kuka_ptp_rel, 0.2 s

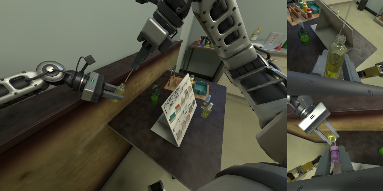R joints 84 43 -44 117 -84 96 -157, 404 -103 403, 30 48 -82, 78 -62 -8, 19. L joints 81 37 -81 99 -56 51 -52, 430 -32 275, -11 -84 -53, -99 15 -3, 32. Torso joints 396. Base. Head -19 41. Camera 119 -27 527, 71 -25 -66, -33 -95 0

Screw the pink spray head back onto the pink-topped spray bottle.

R: PTP_REL {A1 0.06, A2 -0.17, A3 -0.11, A4 0.38, A5 -0.31, A6 -0.05, A7 -0.34}
R: GRIP(0.2)
L: PTP_REL {A1 -0.26, A2 0.07, A3 0.30, A4 -0.10, A5 0.36, A6 0.01, A7 -0.32}
L: GRIP(0.5)
